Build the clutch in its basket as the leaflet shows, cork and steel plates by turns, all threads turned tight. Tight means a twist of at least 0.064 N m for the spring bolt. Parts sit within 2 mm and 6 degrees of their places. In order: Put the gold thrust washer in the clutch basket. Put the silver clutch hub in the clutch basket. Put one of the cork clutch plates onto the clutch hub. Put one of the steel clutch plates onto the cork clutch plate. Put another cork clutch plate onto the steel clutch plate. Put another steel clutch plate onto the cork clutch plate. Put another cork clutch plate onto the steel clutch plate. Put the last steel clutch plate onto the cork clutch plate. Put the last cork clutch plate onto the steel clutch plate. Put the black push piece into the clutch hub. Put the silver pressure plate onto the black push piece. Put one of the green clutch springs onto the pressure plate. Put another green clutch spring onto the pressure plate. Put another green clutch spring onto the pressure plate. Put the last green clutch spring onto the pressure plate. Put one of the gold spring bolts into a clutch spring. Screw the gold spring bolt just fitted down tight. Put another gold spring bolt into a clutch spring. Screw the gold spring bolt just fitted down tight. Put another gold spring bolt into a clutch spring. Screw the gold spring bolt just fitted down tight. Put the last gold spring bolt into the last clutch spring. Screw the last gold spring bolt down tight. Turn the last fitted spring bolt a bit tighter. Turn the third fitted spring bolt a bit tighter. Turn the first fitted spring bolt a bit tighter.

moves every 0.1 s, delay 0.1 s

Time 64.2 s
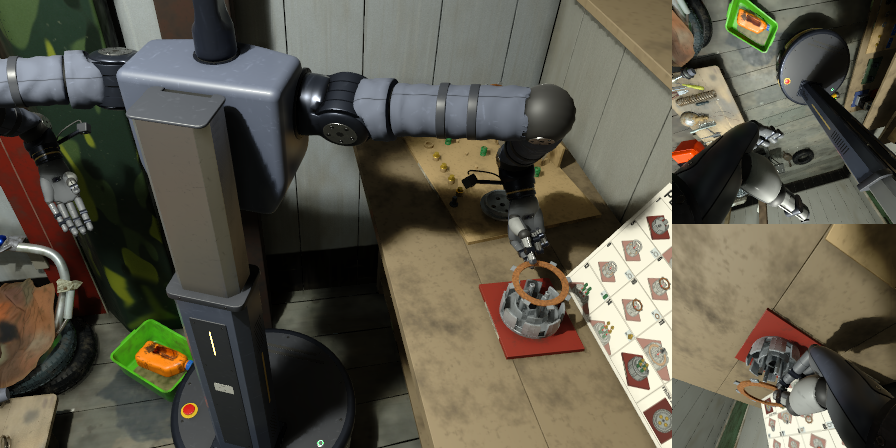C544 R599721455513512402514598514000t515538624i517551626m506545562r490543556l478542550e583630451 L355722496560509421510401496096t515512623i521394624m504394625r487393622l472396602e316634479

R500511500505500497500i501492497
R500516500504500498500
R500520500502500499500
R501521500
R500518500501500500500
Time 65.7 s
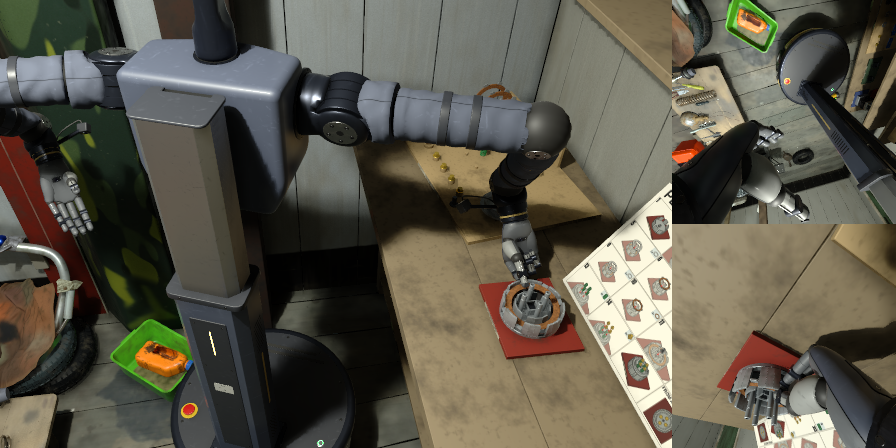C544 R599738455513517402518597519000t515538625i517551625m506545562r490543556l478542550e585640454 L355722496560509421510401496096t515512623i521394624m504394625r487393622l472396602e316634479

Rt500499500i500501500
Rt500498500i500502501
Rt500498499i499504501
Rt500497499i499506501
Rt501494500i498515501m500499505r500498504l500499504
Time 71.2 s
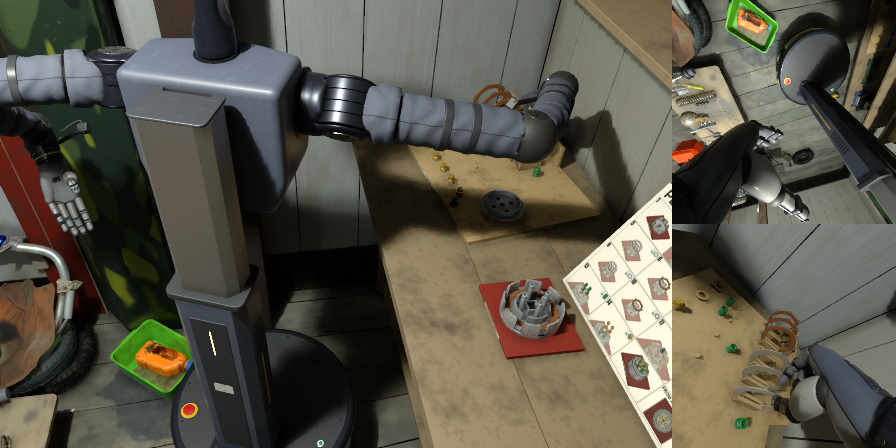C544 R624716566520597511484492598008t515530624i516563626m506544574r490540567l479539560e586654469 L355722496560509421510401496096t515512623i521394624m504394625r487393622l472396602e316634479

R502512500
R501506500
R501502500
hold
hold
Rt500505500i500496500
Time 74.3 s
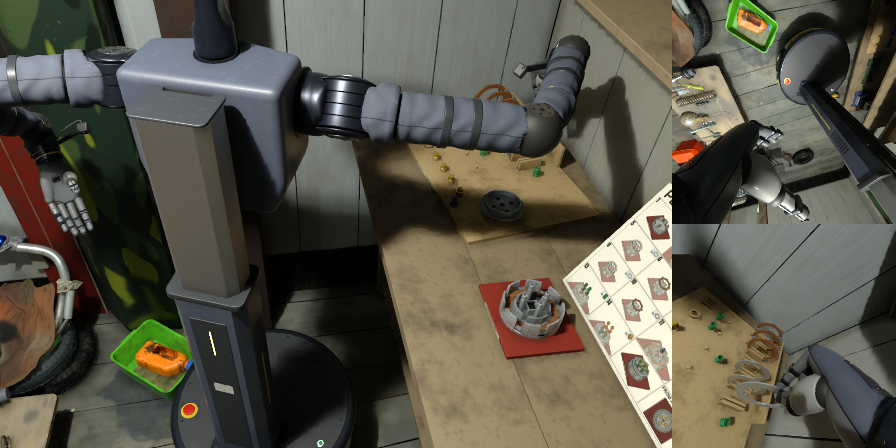C544 R623691563519598506485497599000t515540624i517551625m506545563r490542556l478541551e587647464 L355722496560509421510401497096t515512623i521394624m504394625r487393622l472396602e316634479

R489504458484502499500
R488514455482502499500
R488518455482503499500
R488517456482503499500
R488516455482503499500
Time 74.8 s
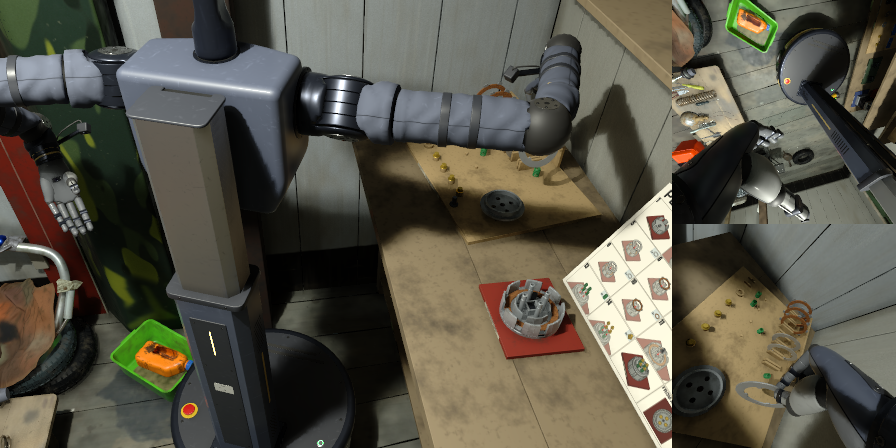C544 R617697537522594474490529595000t515540624i517551625m506545563r490542556l478541551e585637453 L355722496560509421510401496096t515512623i521394624m504394625r487393622l472396602e316634479

R489515456482503499500e496491487
R490513456482503499500e496492489
R490512457482503498500
R490512457481503498500
R490511458481503499500
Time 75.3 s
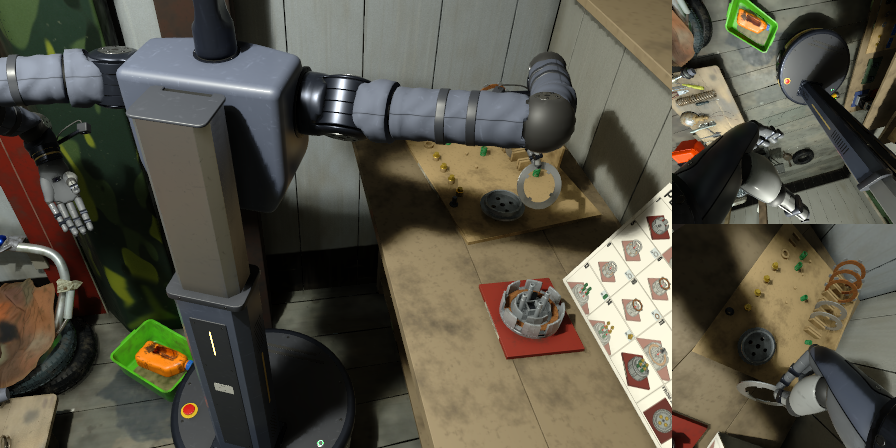C544 R611704511522578442497560580000t515540624i517551625m506545563r490542556l478541551e582631447 L355722496560509421510401496096t515512623i521394624m504394625r487393622l472396602e316634480

R491510458482503499500
R491510458482504498500
R491510459482504498500
R491510460483504498500
R491511459482504498500
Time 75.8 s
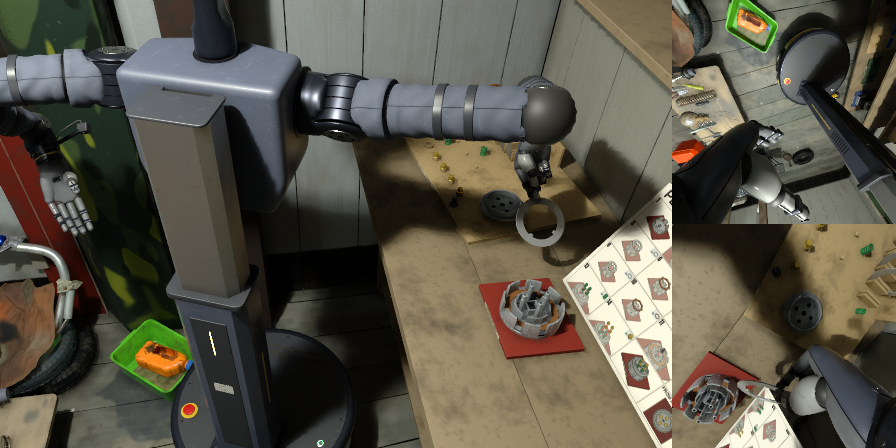C544 R606709489520556420504581558000t515540624i517551625m506545563r490542556l478541551e581627445 L355722496560509421510401496096t515512623i521394624m504394625r487393622l472396602e316634480

R492511459482504498500
R492511460482504498500
R492512460482504498500
R492512461483504499500
R492513464485504499500
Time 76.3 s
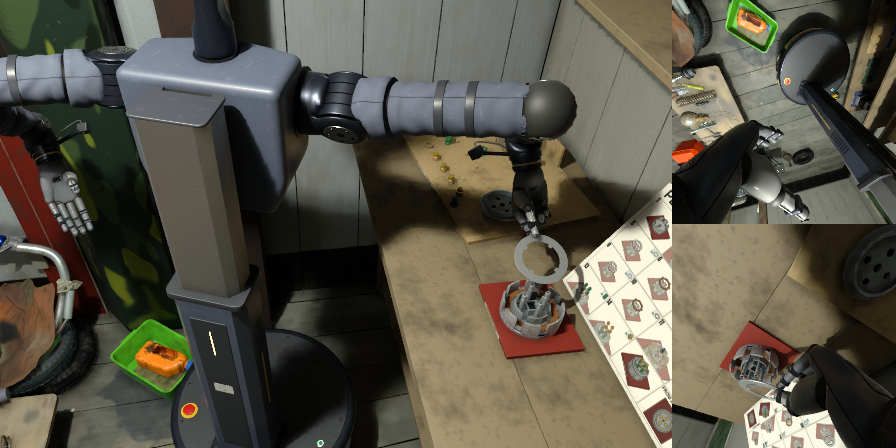C544 R601714465514525404510596527000t515539624i517551625m506545563r490542556l478541551e581626447 L355722496560509421510401496096t515512623i521394624m504394625r487393622l472396602e316634480

R494516475489503499500
R497517486493501499500
R499510494
hold
hold
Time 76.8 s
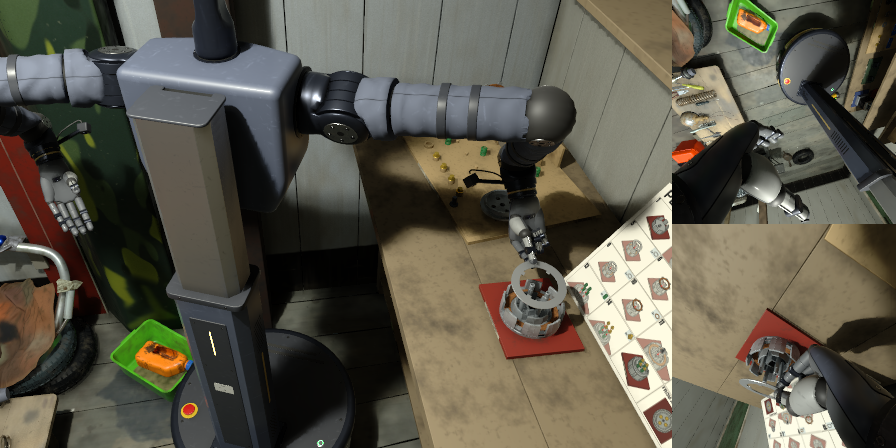C544 R599720455511510401512599512000t515539624i517551625m506545563r490542556l478541551e583631450 L355722496560509421510401496096t515512623i521394624m504394625r487393622l472396602e316634480

hold
hold
R500507500497499499500
R499514500495497498500
R499520500
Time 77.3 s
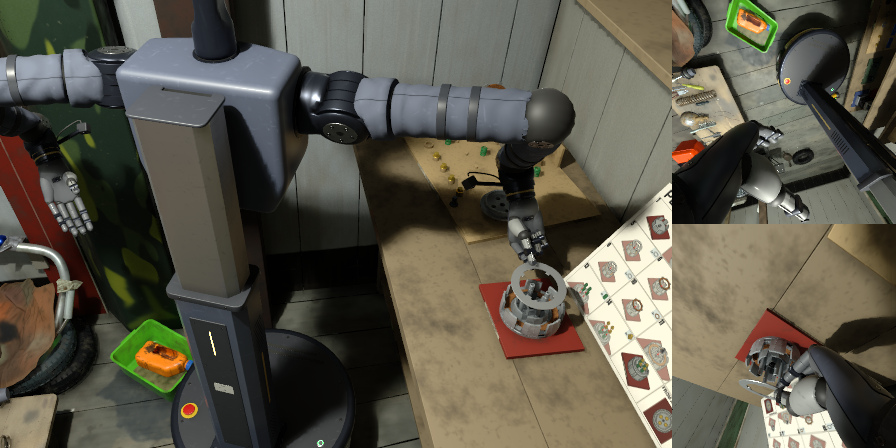C544 R599723455513507401514599509000t515539624i517551625m506545563r490542556l478541551e584634452 L355722496560509421510401496096t515512623i521394624m504394625r487393622l472396602e316634480

R500523500499499500500
R500521500
R500518500
R500514499
R500512499
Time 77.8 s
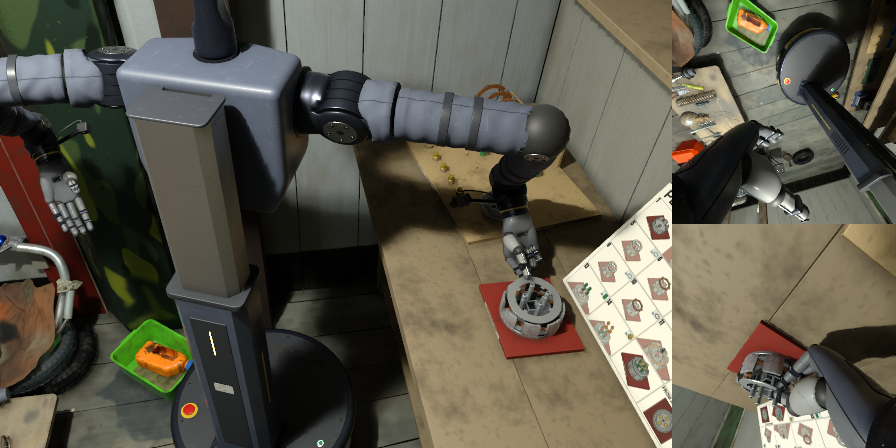C544 R599734455514506401514599508000t515539624i517551625m506545563r490542556l478541551e585643455 L355722496560509421510401496096t515512623i521394624m504394625r487393622l472396602e316634480

R500511500
R499509500
R499505500
hold
hold
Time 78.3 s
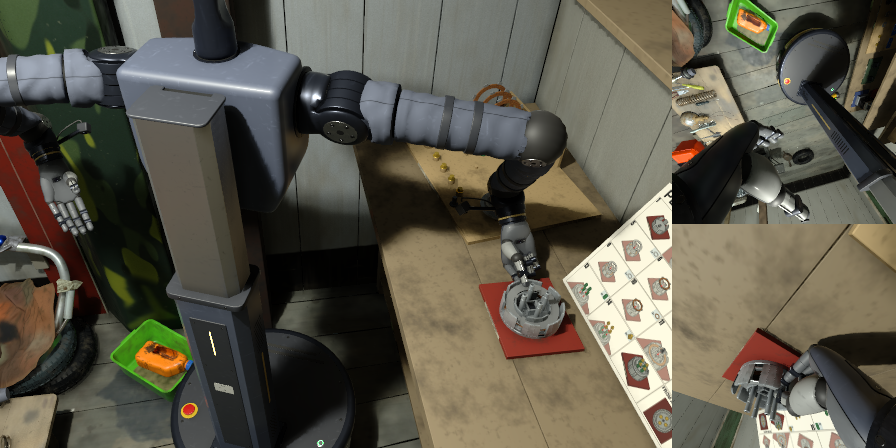C544 R599738455514506401514599508000t515539624i517551625m506545563r490542556l478541551e585646456 L355722496560509421510401496096t515512623i521394624m504394625r487393622l472396602e316634480

hold
R500500500t501507498i501494498
Rt500499500i500499500
Rt500499500i500501500
Rt500497500i500502500
Rt500497500i499504500
Rt500496500i498512501m500499503r500499502l500499502
